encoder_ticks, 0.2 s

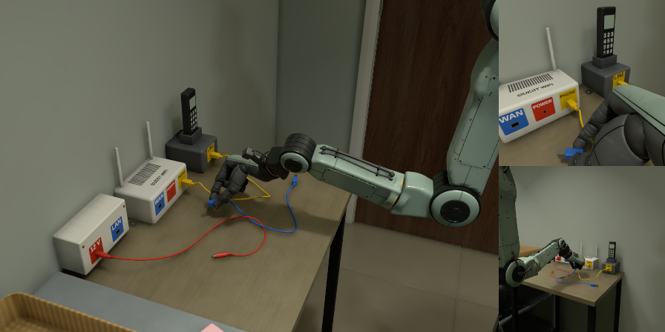R joints -9 -1 108 -17 -58 73, 641 67 828, 46 40 -79, 66 -75 0, 0, tips 19 42 149, 22 67 151, 8 54 76, -13 52 68. Torso joints 630. Base. Camera 133 1035 1608, 34 -78 -53, -92 -40 0
1947,2034,3274,1858,1384,2879,0,19,42,149,22,67,151,8,54,76,-13,52,68,630,0,0,2048

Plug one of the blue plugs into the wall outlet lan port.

1945,2052,3284,1878,1336,2896,0,21,54,145,24,56,147,8,53,76,-13,52,68,631,0,0,2048
